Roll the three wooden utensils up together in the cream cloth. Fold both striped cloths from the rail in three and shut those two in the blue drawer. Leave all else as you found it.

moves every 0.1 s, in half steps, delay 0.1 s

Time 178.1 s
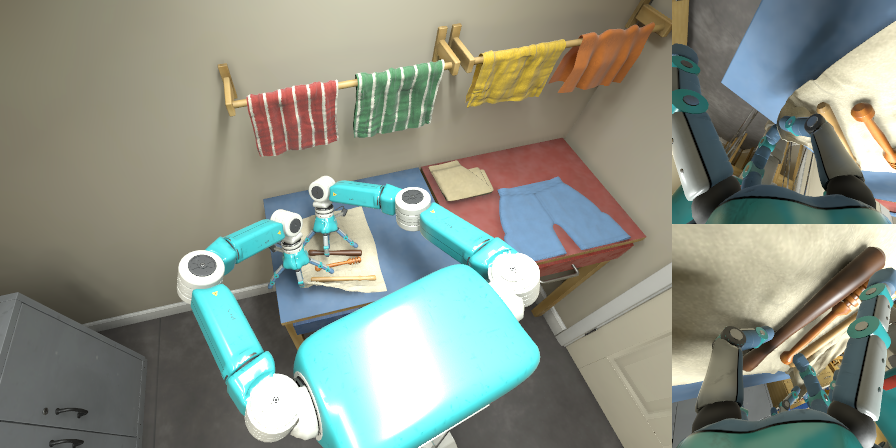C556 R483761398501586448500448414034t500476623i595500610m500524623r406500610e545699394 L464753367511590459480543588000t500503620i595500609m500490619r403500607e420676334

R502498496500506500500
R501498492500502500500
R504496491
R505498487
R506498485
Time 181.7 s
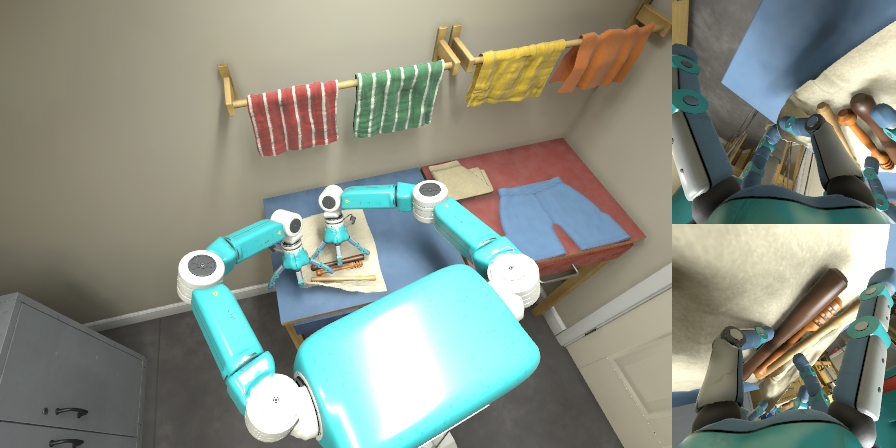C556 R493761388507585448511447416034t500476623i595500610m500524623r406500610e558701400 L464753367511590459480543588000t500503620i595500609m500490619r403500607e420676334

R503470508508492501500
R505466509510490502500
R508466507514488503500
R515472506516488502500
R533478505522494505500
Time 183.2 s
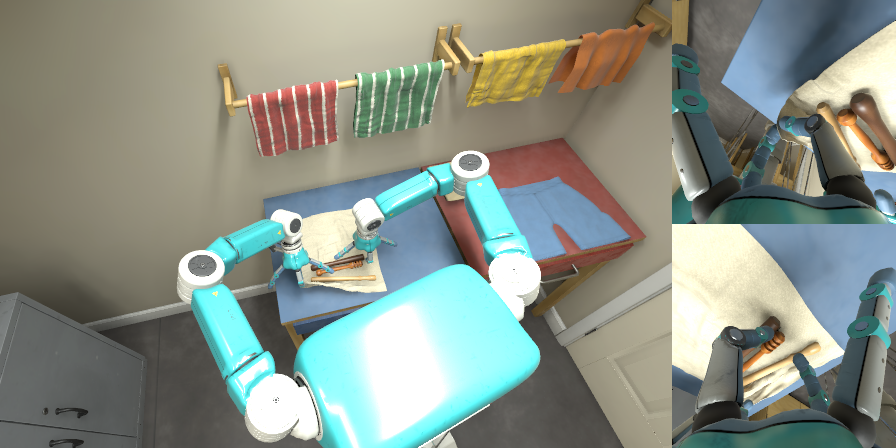C556 R514750388498600506523507403034t500476623i595500610m500524623r406500610e582683409 L464753367511590459480543588000t500503620i595500609m500490619r403500607e420676334

R513504458532500506500
R510506459531500508500
R509506463529500508500
R508506471530500506500
R506508479527500507500
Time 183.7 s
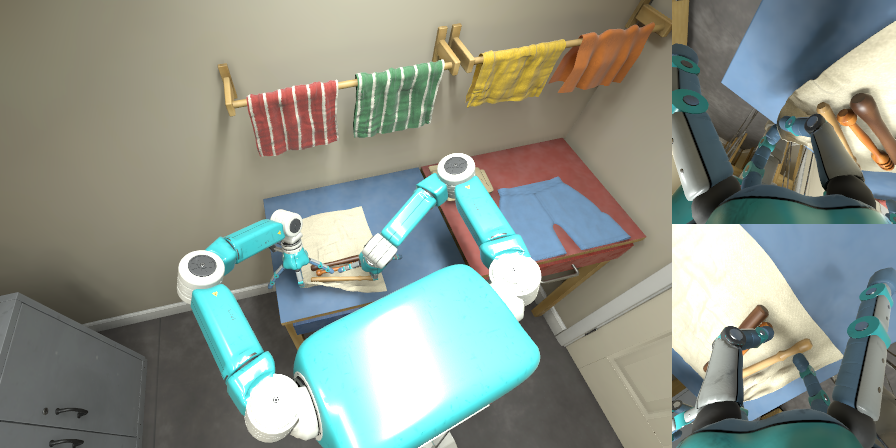C556 R517752378491594534521535409034t500476623i595500610m500524623r406500610e573684408 L464753367511590459480543588000t500503620i595500609m500490619r403500607e420676334

R503518486517500505500
R503526493e483518493
R502532494e493518497
R502532496
R502520496
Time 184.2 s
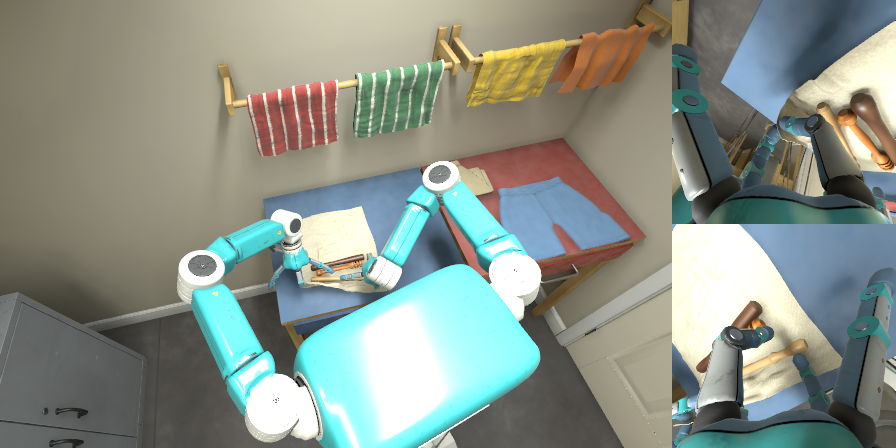C556 R518758375488588546520547414034t500476623i595500610m500524623r406500610e565689406 L464753367511590459480543588000t500503620i595500609m500490619r403500607e420676334

R501508498
R498500504
R499498508
R497498512
R497498514
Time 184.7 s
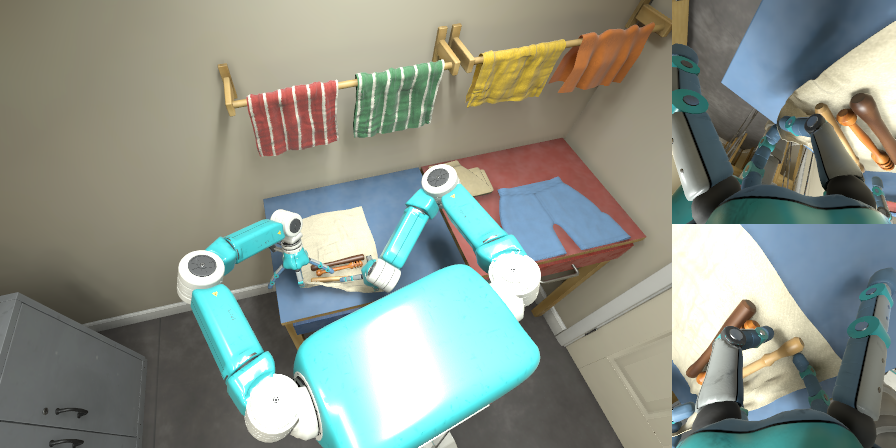C556 R518761375489588545520547414034t500476623i595500610m500524623r406500610e566691405 L464753367511590459480543588000t500503620i595500609m500490619r403500607e420676334

R497496518
R496496520
R496498520
R494498519
R496496516
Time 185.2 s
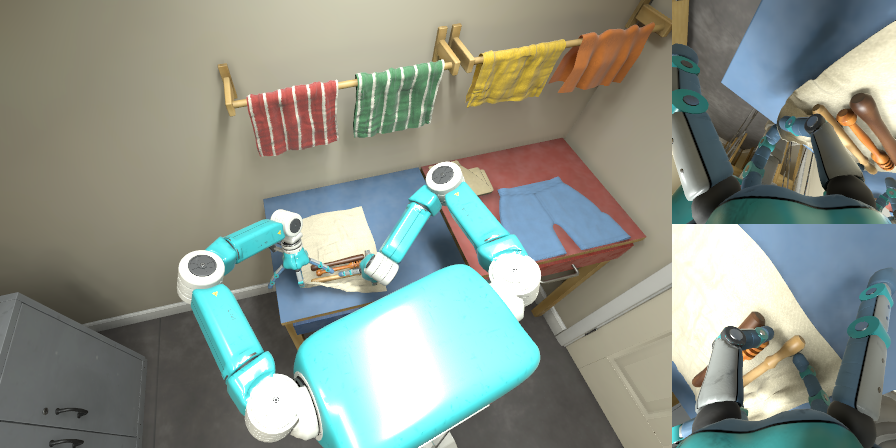C556 R516761380489588545520547414034t500476623i595500610m500524623r406500610e569689406 L464753367511590459480543588000t500503620i595500609m500490619r403500607e420676334

R497496512
hold
R499498502
hold
hold
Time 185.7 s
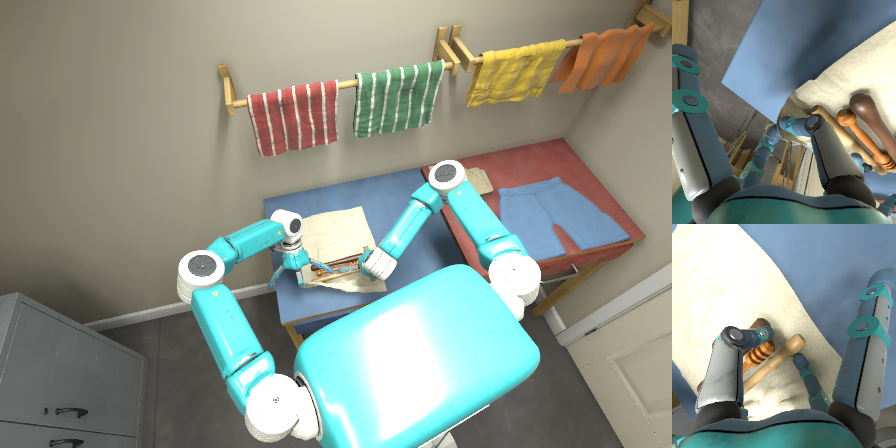C556 R516761383489588546520547414035t500476623i595500610m500524623r406500610e570689407 L464753367511590459480543588000t500503620i595500609m500490619r403500607e420676334

hold
hold
hold
R503492493496500498500
R506484485490500498500
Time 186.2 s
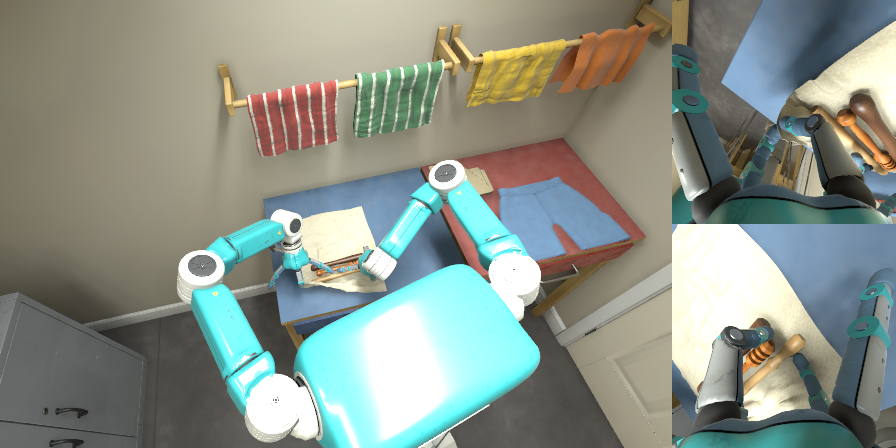C556 R516761383489588545520547414035t500476623i595500610m500524623r406500610e570689407 L464753367511590459480543588000t500503620i595500609m500490619r403500607e420676334

R510482480484500496500
R513484477481500494500e515482506
R517490474476500495500
R518494473473500493500
R518500473469500492500
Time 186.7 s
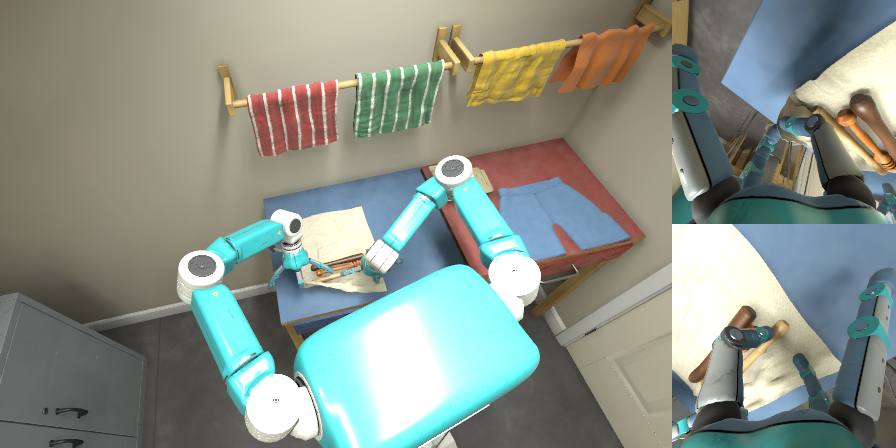C556 R519758377493595529522530407035t500476623i595500610m500524623r406500610e574686408 L464753367511590459480543588000t500503620i595500609m500490619r403500607e420676334

R517502474470500494500
R516506476472500495500
R517508479474500494500
R513508484481500494500
R509508489486500497500
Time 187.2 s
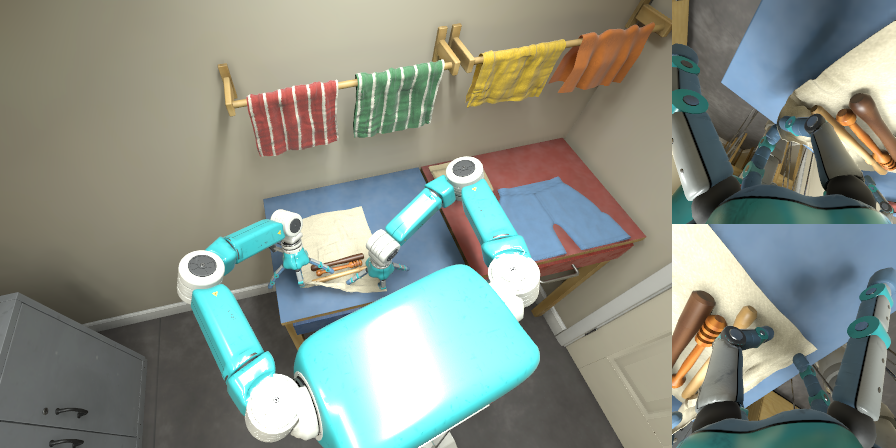C556 R523760371499600504523504403035t500476623i595500610m500524623r406500610e581688409 L464753367511590459480543588000t500503620i595500609m500490619r403500607e420676334

R505504493
R503498497498500499500
hold
hold
R501500498
R501504498
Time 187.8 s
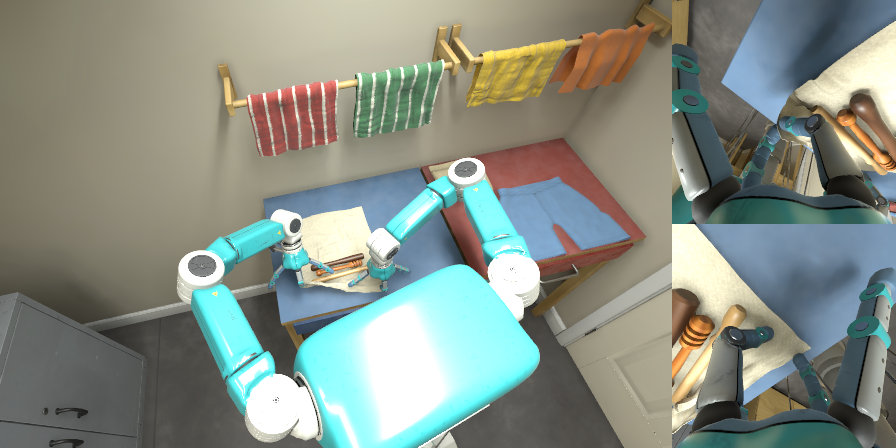C556 R524761370500600500523500403035t500476623i595500610m500524623r406500610e583689409 L464753367511590459480543588000t500503620i595500609m500490619r403500607e420676334

R501506498
R502508496
R502510496
R501510498
R501506498
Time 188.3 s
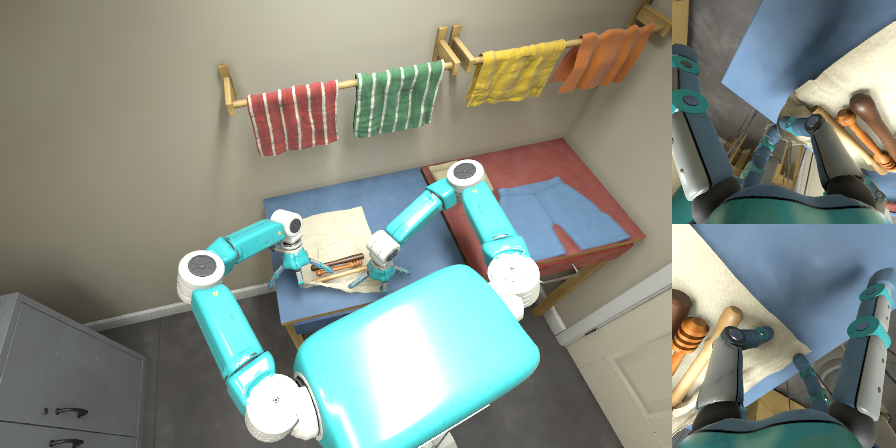C556 R524763369500600500523500403035t500476623i595500610m500524623r406500610e582691409 L464753367511590459480543588000t500503620i595500609m500490619r403500607e420676334

R501502498
R501500498
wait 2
Rt500505500m500496500r498500498
hold
Rt500505500
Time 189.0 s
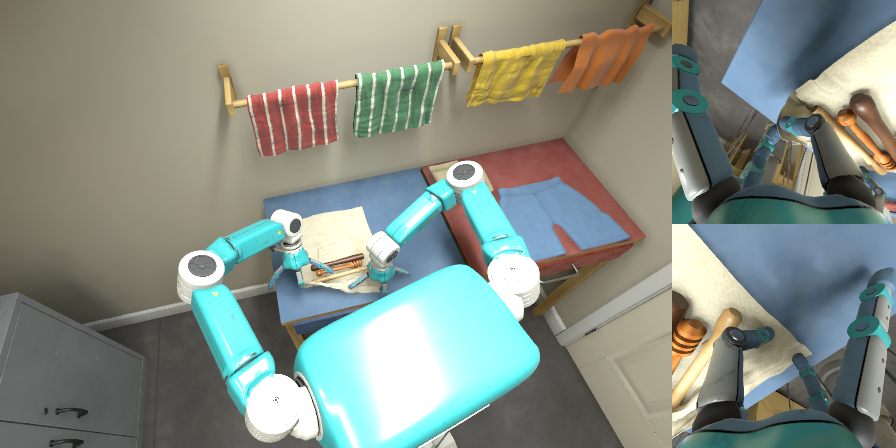C556 R524764369500600500523500403031t500478623i595500610m500522623r406500610e582692409 L464753367511590459480543588000t500503620i595500609m500490619r403500607e420676334

Rt500505500m500496500
Rt500504500m500496500
Rt500504500
Rt500504500m500496500
Rt500504500
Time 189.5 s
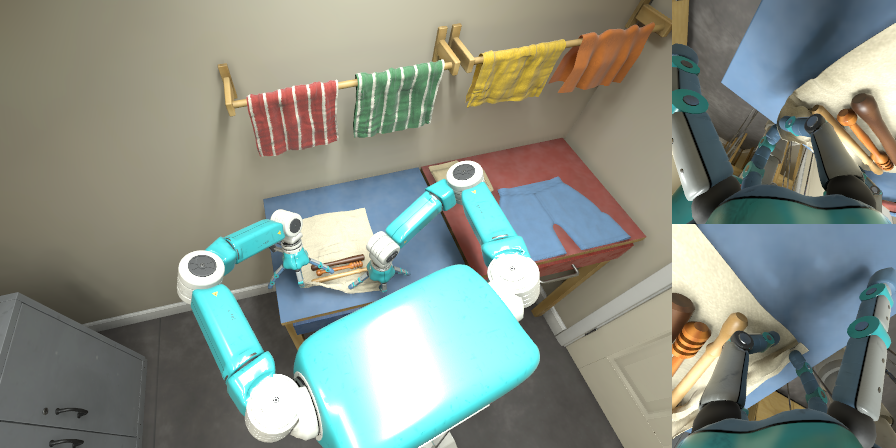C556 R524764370500600500523500403019t500485623i595500610m500517623r406500611e582692409 L464753367511590459480543588000t500503620i595500609m500490619r403500607e420676334

Rt500504500m500496500
Rt500504500m500496500
Rt500504500
Rt500504500m500496500
Rt500504500
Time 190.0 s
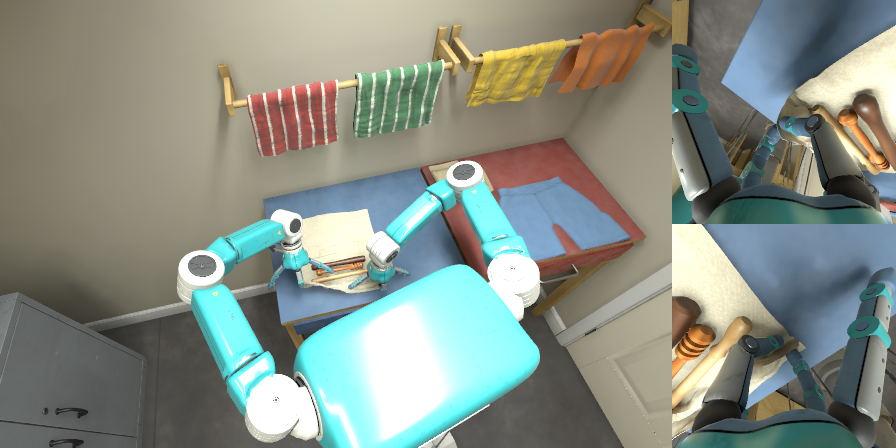C556 R524764369500600500523500403007t500491623i595500610m500512622r406500611e582692409 L464753367511590459480543588000t500503620i595500609m500490619r403500607e420676334

Rt500504501m500496501
Rt500504501m500496501
Rt500505500m500496500
Rt500506500m500495500
Rt500501499m500493501
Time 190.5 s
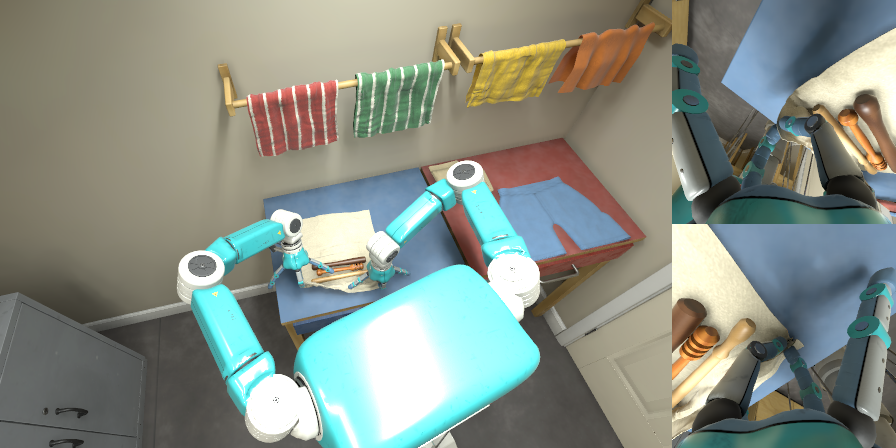C556 R524764370500600500523500403000t500495624i595500610m500509624r406500610e582692409 L464753367511591459480543588000t500503620i595500609m500490619r403500607e420676334

Rt500509495i501500499m500488494r499500499
Rt500518489i498500501m500479486r501500501
Rt500525485i495500504m500473479r504500503
Ri494500505r506500504
Ri495500503r506500504
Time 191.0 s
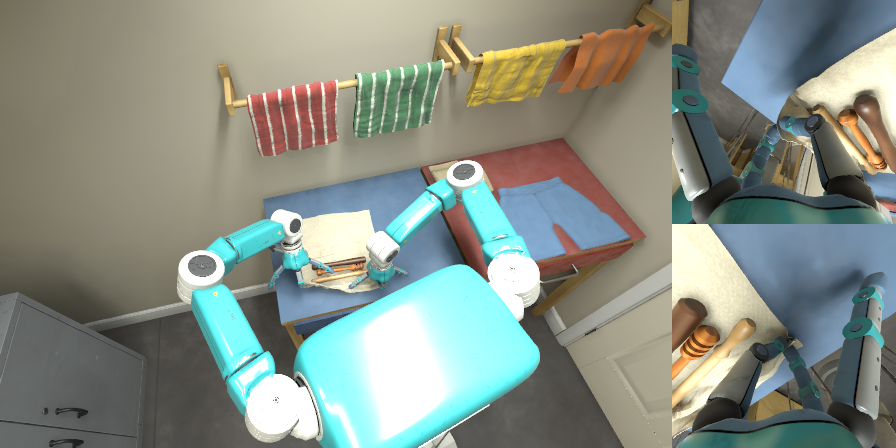C556 R524764370500600500523500403000t500496625i590500614m500508625r409500613e582692409 L464753367511590459480543588000t500503620i595500609m500490619r403500607e420676334

Ri497500502r506500504
Rr506500504
Ri495500503r506500503
Rr506500503
Rr506500503
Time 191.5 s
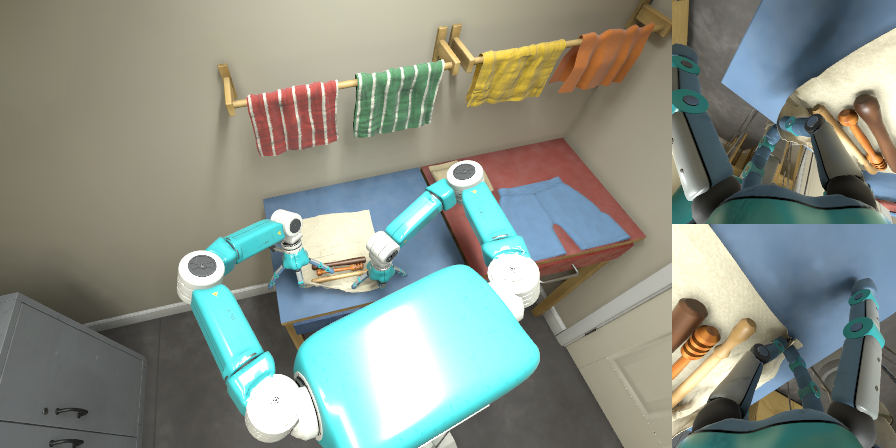C556 R524764370500600500523500403000t500496625i584500618m500508625r418500619e582692409 L464753367511590459480543588000t500503620i595500609m500490619r403500607e420676334

Ri497500502r505500503
Ri497500501r504500502
R503498499496500498500 L499496497
R502492501494500498500r502500501 L498494499
R499484502492500499500i497500501 L500492500
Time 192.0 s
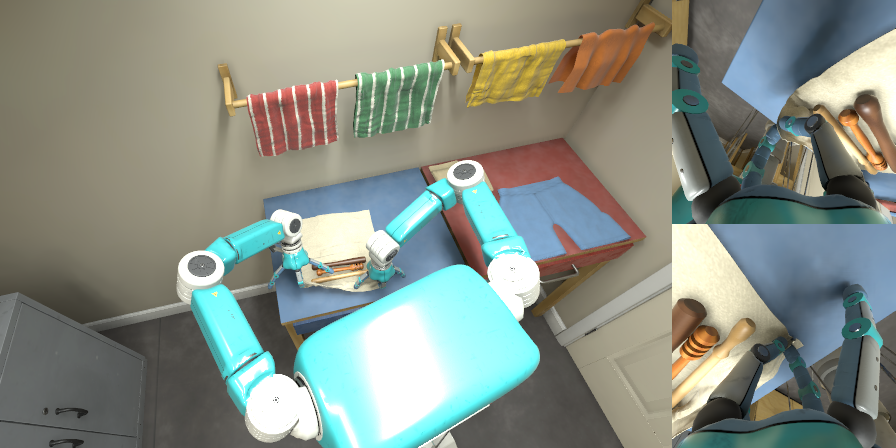C556 R524764370500600498523498403000t500496625i579500620m500508625r424500622e583691409 L464753367511590459480543588000t500503620i595500609m500490619r403500607e420676334

R498478504492500499500 L500492500
R500478506490500498500i497500501e506484500 L500492500
R499478508487500495500e507480503 L498492504
R498480510484500496500 L498494506498500499500
R497482512484500496500 L497494507
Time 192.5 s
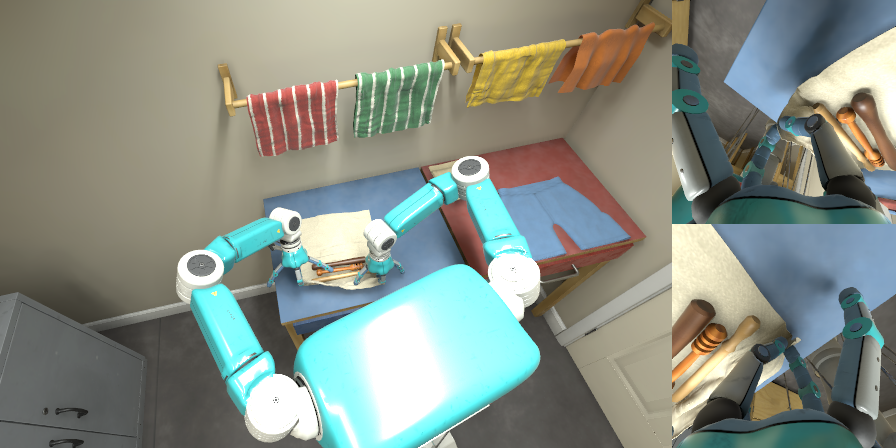C556 R524759371503599488523488403000t500496625i575500622m500508625r425500622e584688409 L463751368511590459480543588000t500503620i595500609m500490619r403500607e420675334

R497480514484500498500 L497494507497500501500
R497482514482500497500 L498494510496500500500
R498488514483500495500 L497496512496500498500
R496492516484500496500 L497498514496500498500
R496494516484500496500 L497500514496500498500
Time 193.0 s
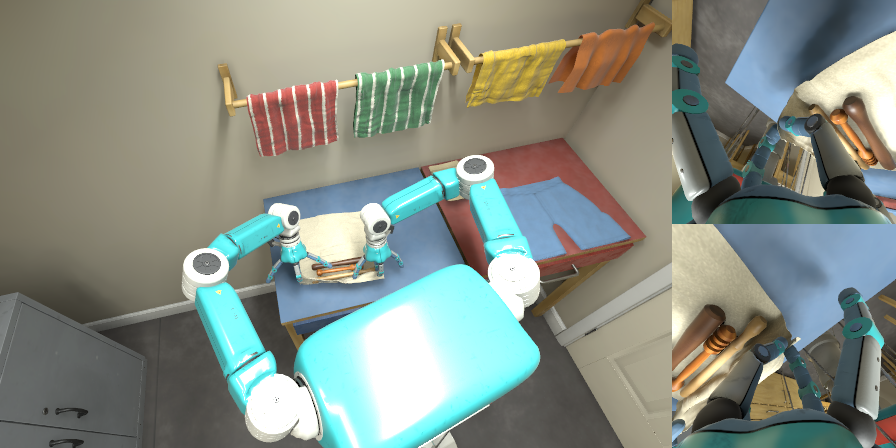C556 R523755375507596473522472406000t500496625i575500622m500508625r425500622e587687410 L462750371511589456480546587000t500503620i595500609m500490619r403500607e422677336

R498494516483500495500 L498502516496500498500
R497494518482500497500 L498506521496500498500
R494496519484500498500 L498508521496500500500
R494498519484500496500 L497508518496500500500
R497498518484500496500 L497508518496500500500
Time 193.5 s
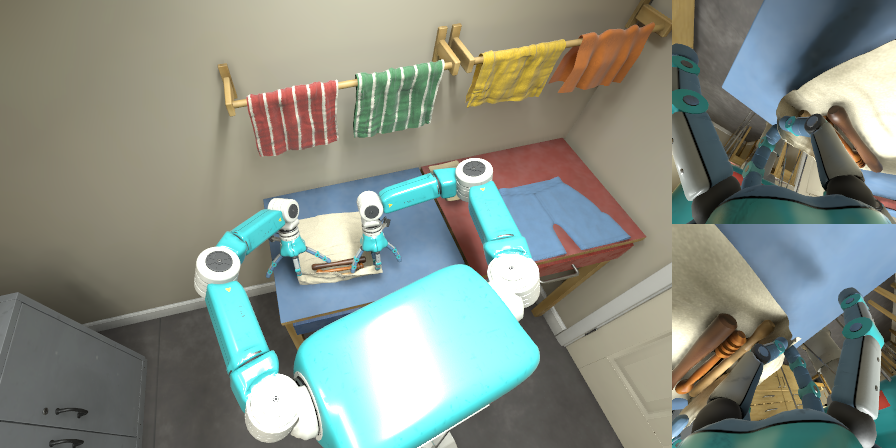C556 R522755380510590459521457412000t500496625i575500622m500509625r425500622e587690409 L462752376512587452480549585000t500503620i595500609m500490619r403500607e427680339

R498500516484500496500 L497510518496500498500
R498502516486500497500 L498510516496500498500
R497504514488500497500 L498510514494500498500
R498506510490500498500 L500510511
R500506506492500499500 L501506507497500501500
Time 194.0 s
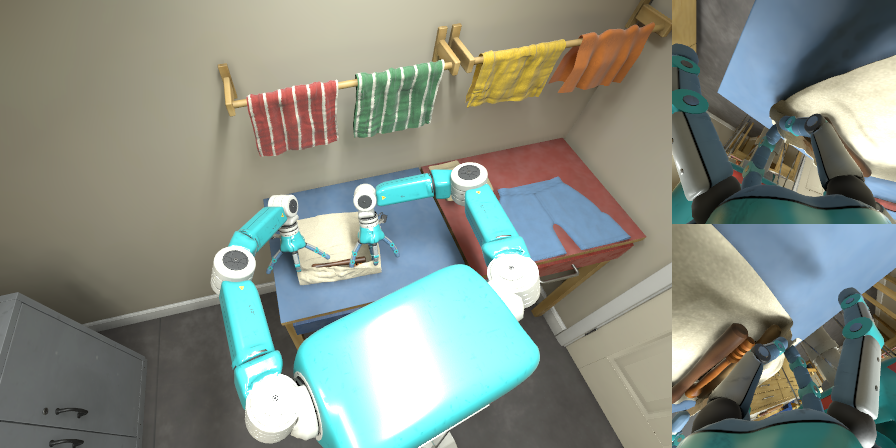C556 R521756385514584447519446418000t500496625i575500622m500509625r425500622e585693409 L461755381514584448481554582000t500503620i595500609m500490619r403500607e434686342

R498502504494500500500 L500502504
hold
hold
hold
hold
R501498503 L500498500
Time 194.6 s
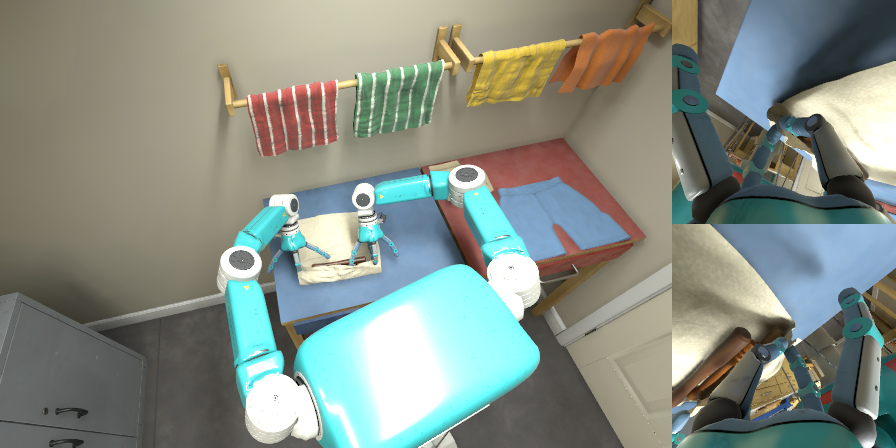C556 R521757385514582444519442421000t500497625i575500622m500509625r425500622e583695408 L461756382513584447481554582000t500503620i595500609m500490619r403500607e436688343

R500500504498500499500 L499500502
R499500508496500498500 L500502504
R500502511496500498500 L500504504
R500502511496500498500 L500504504
R500500511496500498500 L500504506
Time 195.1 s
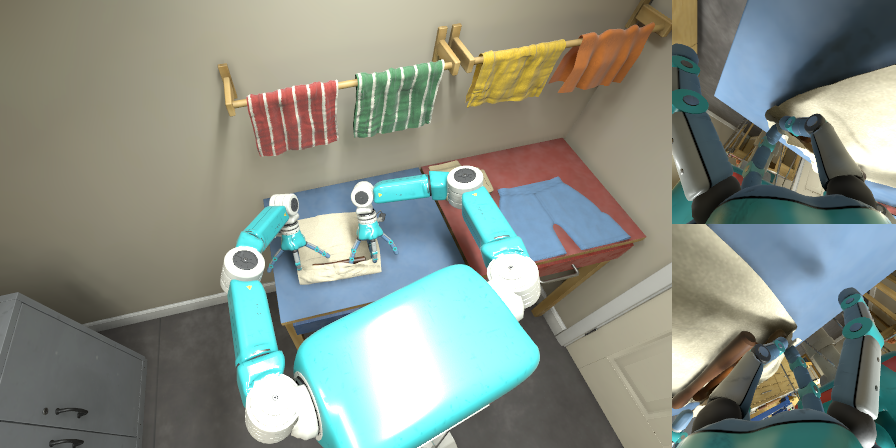C556 R521757388515580442518440422000t500497625i575500622m500509625r425500622e582696408 L460758383513584447481554582000t500503620i595500609m500490619r403500607e438689344

R499500508496500498500 L500502504
R498500506 L501500503
hold
L500498500
hold
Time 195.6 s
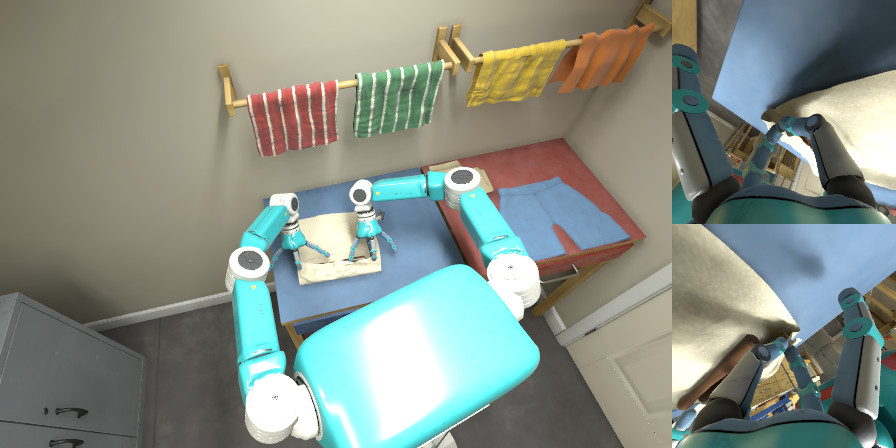C556 R520758390516579440518438423000t500497625i575500622m500509625r425500622e581697408 L460758384513584447481554582000t500503620i595500609m500490619r403500607e440691344

hold
R502496501502500501500t500521486m500471479
R502494501504500502500t500512491i506500498m500480486r494500497
R500494500507500503500t500494497i515500492m500500495r488500494
R500494500511500505500t500482499i515500491m500514498r480500487
R500492500514502503500t500480499i515500489m500517499r485500489
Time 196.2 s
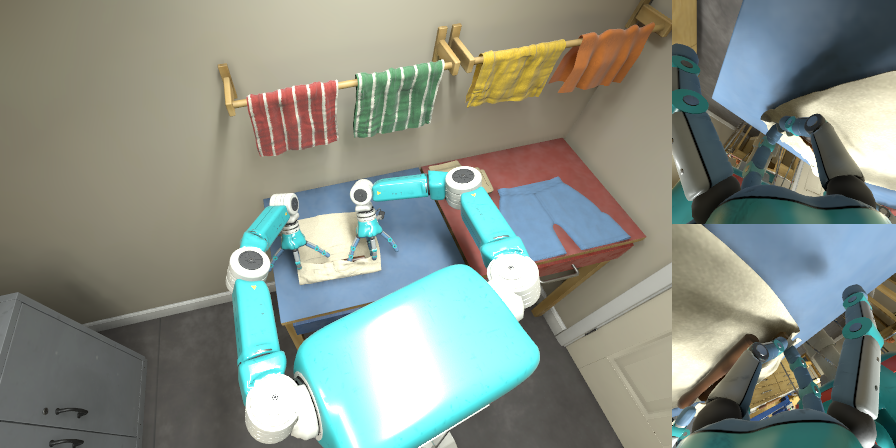C556 R520758390515581443519441422000t500495624i581500619m500508624r420500620e582696408 L460759384513584447481554582000t500503620i595500609m500490619r403500607e441691344

R501492498514502503500t500483500
R501492498514500503500t500493500m500508501
R503492499514500503500
R502490496514500503500r494500495
R500490496514500503500
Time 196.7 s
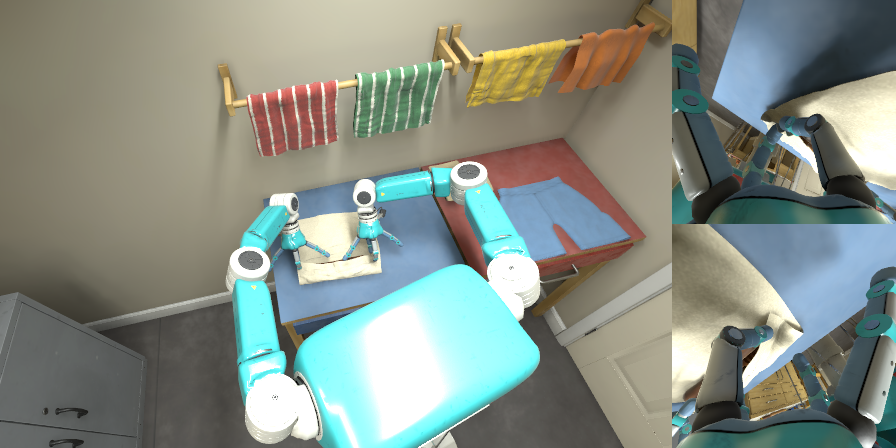C556 R520756390511588453520452415035t500475623i596500609m500524623r408500612e584692409 L460759384513584447481554582000t500503620i595500609m500490619r403500607e441691344

R499492497514500503500r497500497
R501492498514500503500r498500498
R501492498516500504500
R502492496516500504500r498500498
R500492496512500503500r497500497
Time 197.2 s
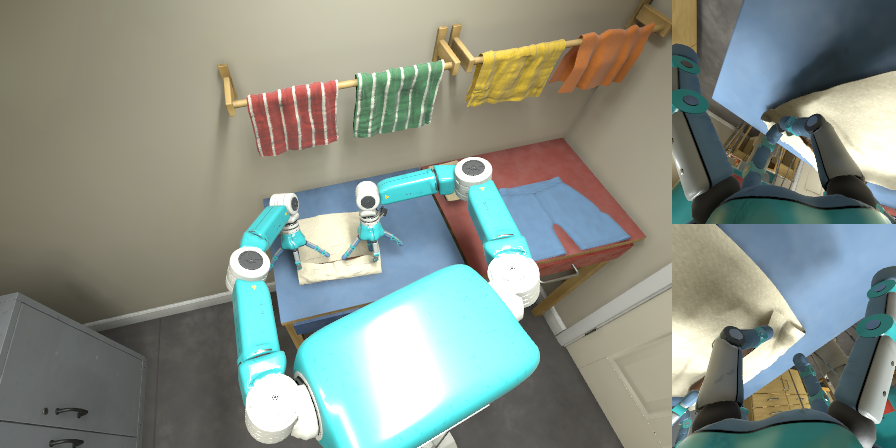C556 R520755390508593465521464409036t500475623i596500609m500524623r406500610e586689409 L460759384513584447481554582000t500503620i595500609m500490619r403500607e441691344

R499492497510500502500
R501494498510500502500
R502496496508500501500r498500498
R501496498
hold
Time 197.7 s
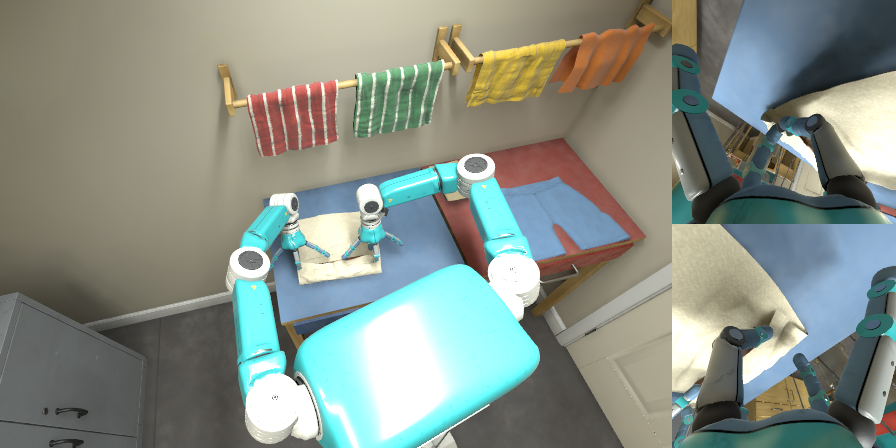C556 R520754390506596474522474406036t500475623i596500609m500524623r406500610e587686410 L460759384513584447481554582000t500503620i595500609m500490619r403500607e441691344

hold
R501498498
Rr498500498
hold
hold
R501498498r498500498
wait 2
R499498497r498500498 L499496497 B500500499
R497498497500498500500r496500496 L498496495 B500500497
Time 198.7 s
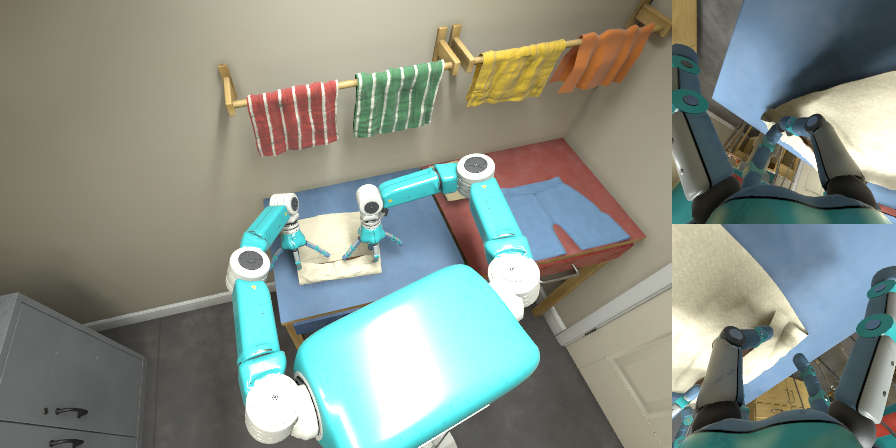C556 R520754390506597475522474406036t500475623i596500609m500524623r408500612e587686410 L460759384513584447481554582000t500503620i595500609m500490619r403500607e441691344

R496498498 L496498494498498499500 B500500493
R496496498 L496498494 B500500488
R495496496500498500500 L494496493500498500500 B500500484
R491496496 L491496490502498501500 B500499482
R486498497500496500500 L488498487500496500500 B500498480
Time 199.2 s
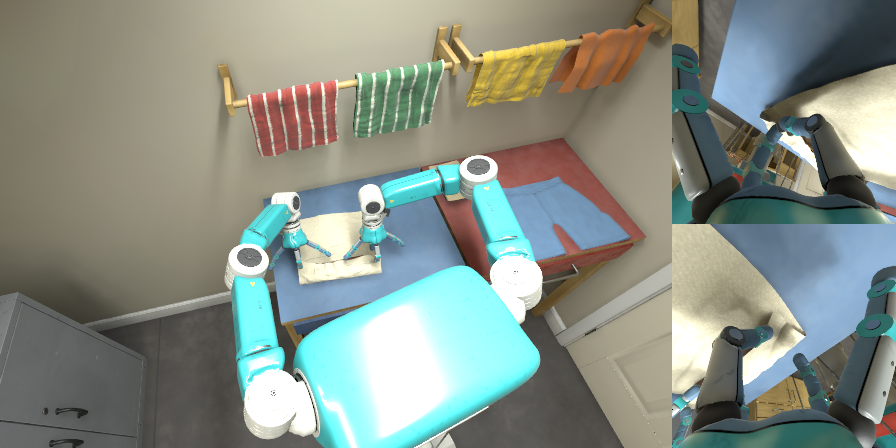C556 R521754390506596474521474406036t500475623i596500609m500524623r408500612e588686408 L461758385512584447482555582000t500503620i595500609m500490619r403500607e440690346

R484498498500494500500 L484498486500494500500 B500498479
R480496497500492500500 L481496483500492500500 B500497478
R478496497500492500500 L479496481500492500500 B500496477
R476498495500492500500 L477498480500492500500 B500495478
R476498497500492500500 L477498479500492500500 B500494479
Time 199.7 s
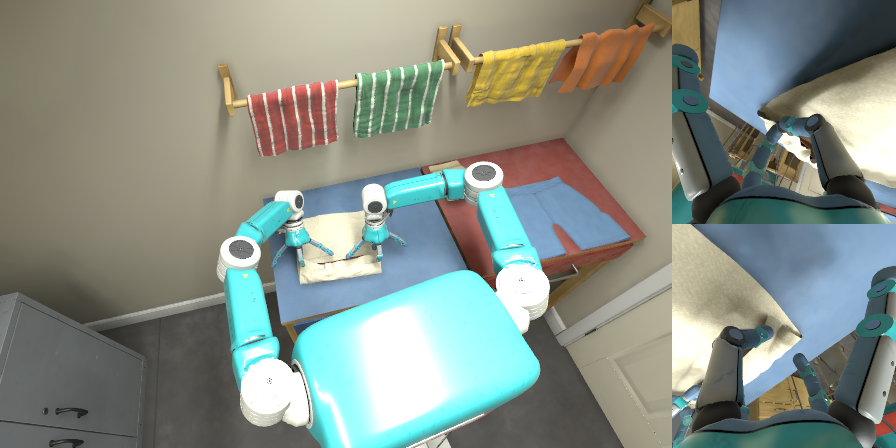C556 R523754390506596474518473405036t500475623i596500609m500524623r408500612e591687403 L463758386511584447484555582000t500503620i595500609m500490619r403500607e435688350

R476498496502492501500 L477498479500492500500 B500493480
R478496497502492500500 L478496480500492500500 B500492481
R480496497500492500500 L480496481500492500500 B499491484
R480496498500494500500 L482498482500494500500 B499490487
R482498496500494500500 L483498484500494500500 B499489489
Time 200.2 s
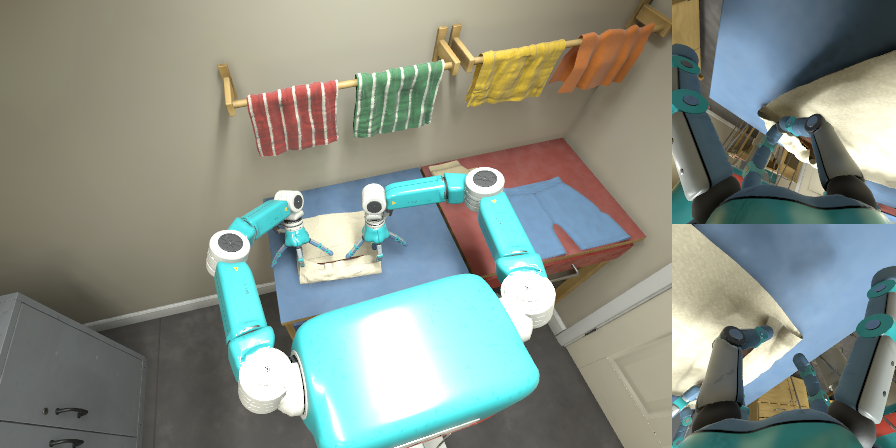C556 R522754390506596474519474405036t500475623i596500609m500524623r408500612e590687398 L462759386512584447483555582000t500503620i595500609m500490619r403500607e428686354

R486498497 L488496489 B499489493
R490498498500496500500 L490496490500496500500
R493496497 L492496490500496500500
R493498497500498500500 L495498493
R494498499500498500500 L497498495500498500500
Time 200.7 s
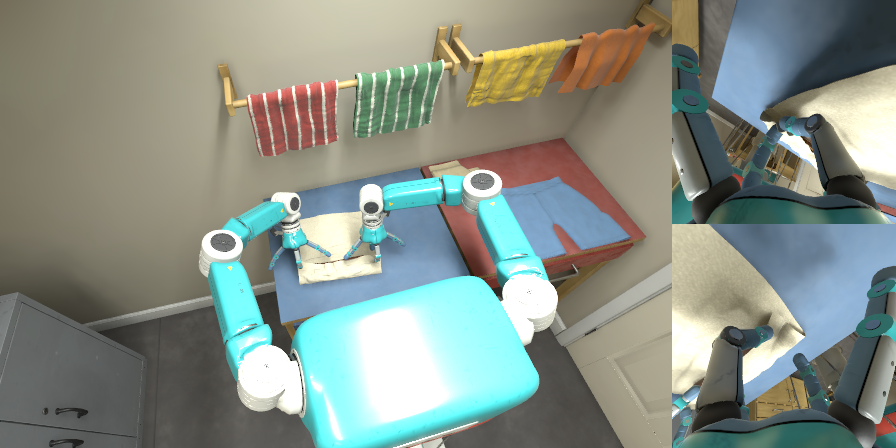C556 R521754390506596475521474406036t500475623i596500609m500524623r408500612e588688397 L461758385513584447482555582000t500503620i595500609m500490619r403500607e424685353

hold
L498496498
hold
hold
Lt500499498i499500501m500494504r501500501 B500500500
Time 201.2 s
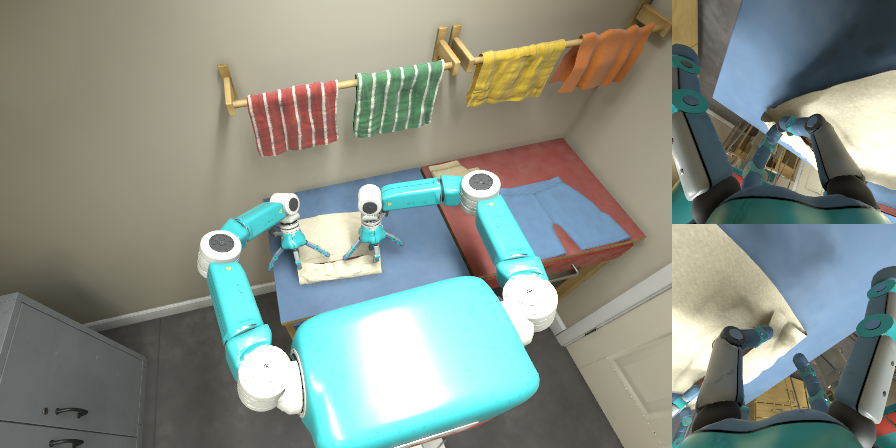C556 R520754390507596474522474406036t500475623i596500609m500524623r408500612e587688396 L460758384513584447481555581000t500503620i595500609m500490619r403500607e424685353

Lt500526503m500484504
R500496500502500500500 L500498500502500500500t500530503m500481504
Lt500522503i500500501m500488501
R500496502502500500500 L500496502502500500500t500504501m500497500
R499496504502500500500 L499496504502500500500i501500500
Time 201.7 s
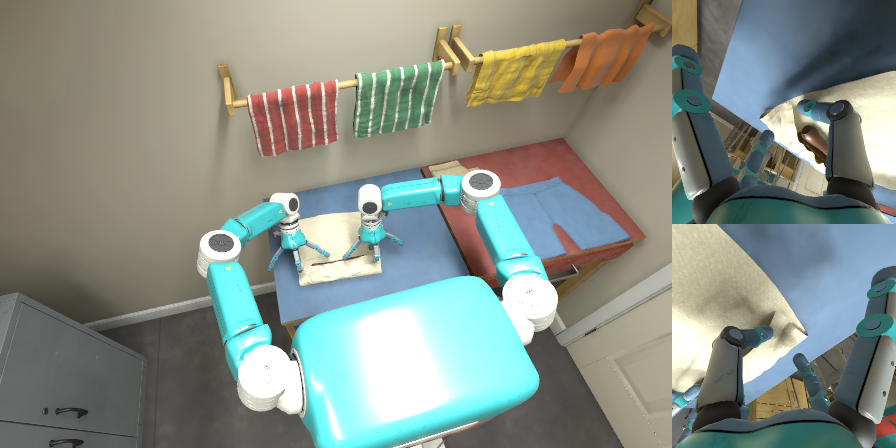C556 R520754390506597475522474406036t500475623i596500609m500524623r408500612e587688396 L460759385513584447481554582041t500529623i595500610m500474623r404500608e423685353

R501496504504500501500 L499496504504500501500t500496500i501500499m500502500
R501496506 L499496506506500501500
R500496512504500501500 L498496510510500502500
R497494518504500503500 L497496514512502502500
R496494522506502503500 L496494520512502502500i502500498
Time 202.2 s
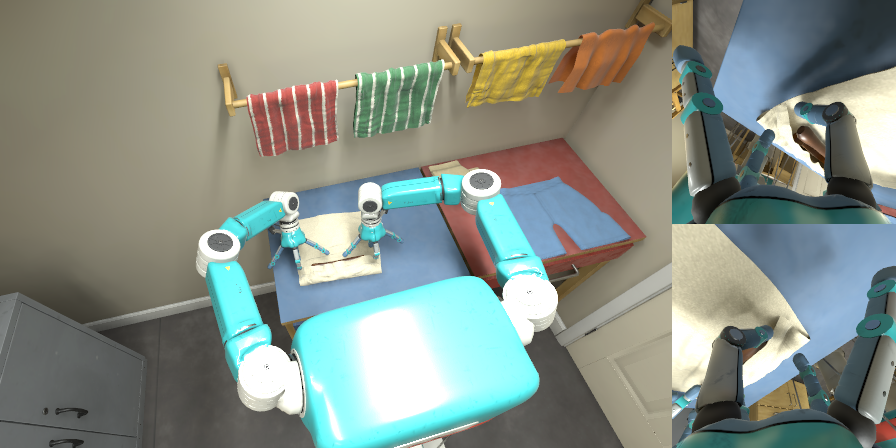C556 R520754393506597478522477405036t500475623i596500609m500524623r408500612e587687396 L460758387512587452481549585035t500524623i593500611m500476623r404500608e423684353

R497494528506502501500 L496494524514500503500i502500498
R498496534506502501500 L495494528516500503500
R497496540506502501500 L494492531516502503500i502500498
R497498550508502501500 L494486542520502504500i504500496
R495498560510502502500 L497482550522502504500
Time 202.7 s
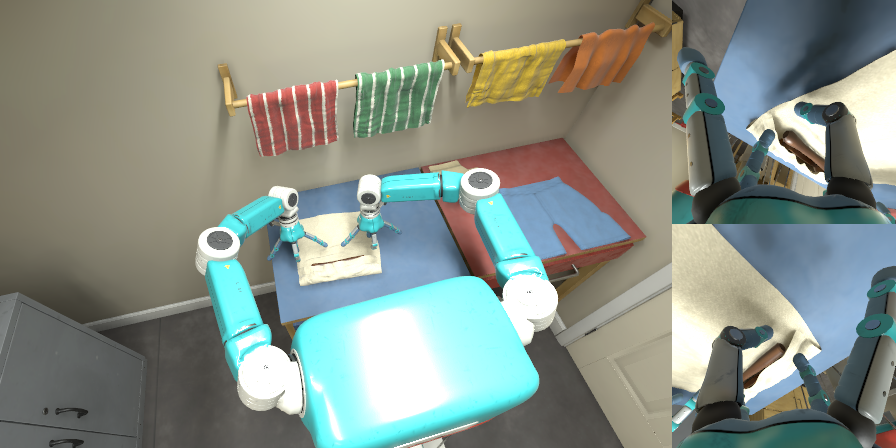C556 R519753403504598483520483404036t500475623i596500609m500524623r408500612e586686396 L458757395509593464481537591035t500524623i592500613m500476623r404500608e424682353

R493500568512502502500 L494482554523502506500
R495502570512502502500 L495484558523502506500
R496502566509502504500 L496490556521502506500
R495504560509500504500 L496496554520502504500
R494508556510500502500 L497504550518502503500
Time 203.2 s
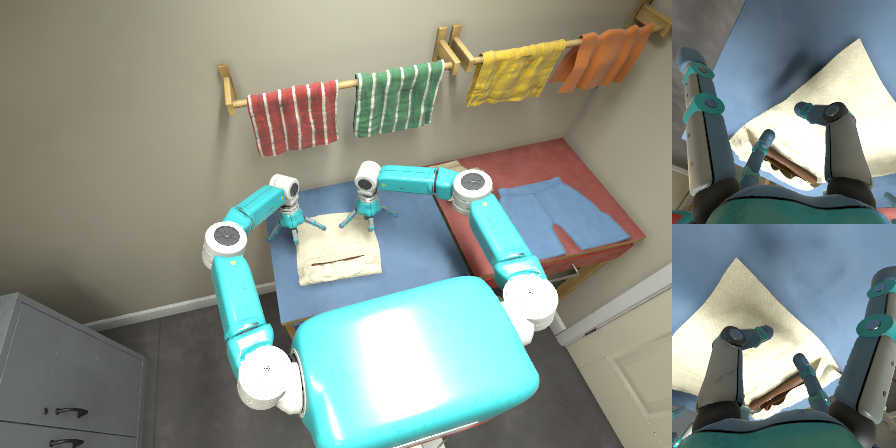C556 R517754421502600492519492402036t500475623i596500609m500524623r408500612e582686396 L457754411504599483481517597035t500524623i592500612m500476623r404500608e428680355

R493514550508502501500 L497508548518500503500
R495516546508502501500 L498514544515500505500
R497516540508502501500 L499514540513502505500
R497514528506502501500 L500514531512502502500
R497510518504500503500 L500508520508500501500
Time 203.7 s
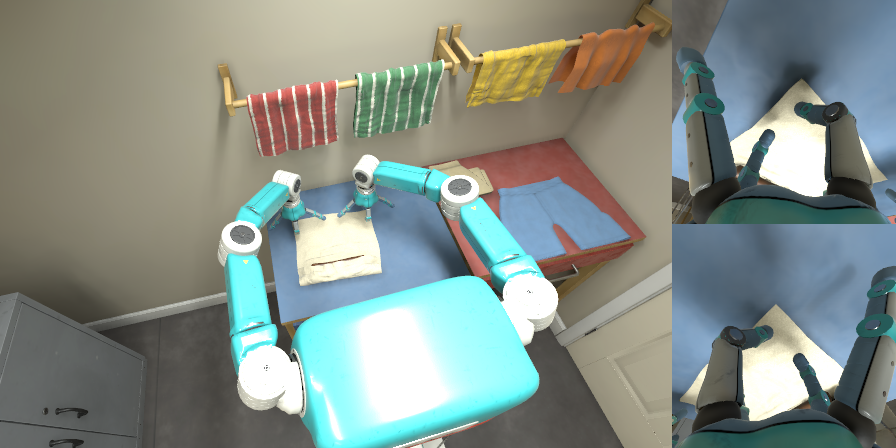C556 R516759434501600499518499402036t500475623i596500609m500524623r408500612e574689394 L456758424501600497482503598035t500524623i592500612m500476623r404500608e436684358

R499504508504500501500 L500504510504500501500
R502498502502500500500
hold
hold
R501500494 L502498498
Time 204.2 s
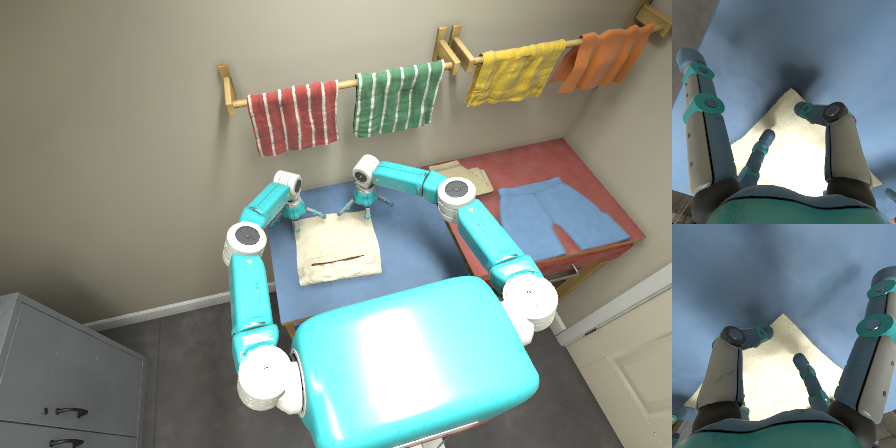C556 R516760436500600500518500402036t500475623i596500609m500524623r408500612e573691393 L456759426500600500482500598035t500524623i592500612m500476623r404500608e438686359

R503504493 L503502496
R506506489 L503506494
R506508489 L503510494
R504510491 L503510496
R501510494 L502510498
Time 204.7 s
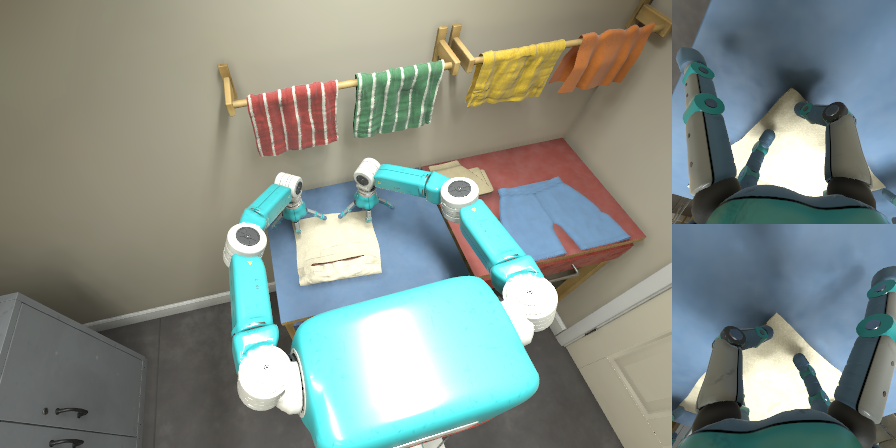C556 R517762434500600500518500402036t500475623i596500609m500524623r408500612e575691394 L457761425500600500482500598035t500524623i592500612m500476623r404500608e438686359

R501508496 L500508500
R500506498 L500506498
R500504498 L500504498
R500502498
L500504498
